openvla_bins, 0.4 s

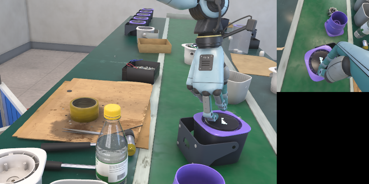R 225 33 739, 40 65 65, -39 76 -52, 9, tips 18 50 147, 20 61 149, 4 91 149, -12 51 67, -26 50 61. Camera 448, 5 -92 -40

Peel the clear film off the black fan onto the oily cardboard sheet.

127 129 125 151 131 122 0 128 128 128 128 128 128 128 128 128 128 128 128 128 128 128
